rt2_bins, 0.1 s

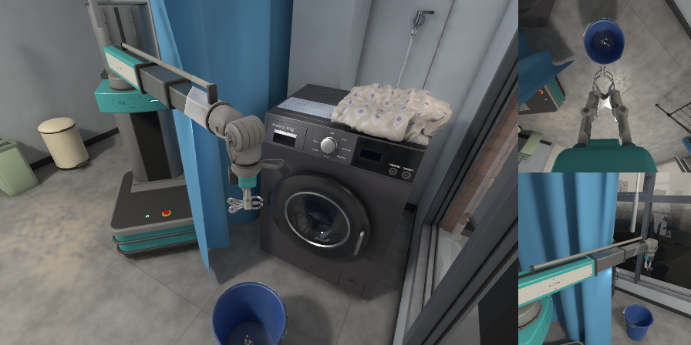R 837 366 824, 1 0 -100, 100 -7 1, 17. Camera 1363 263 1292, -79 20 -57, 24 97 1

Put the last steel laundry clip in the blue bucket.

0 128 128 121 128 128 128 203
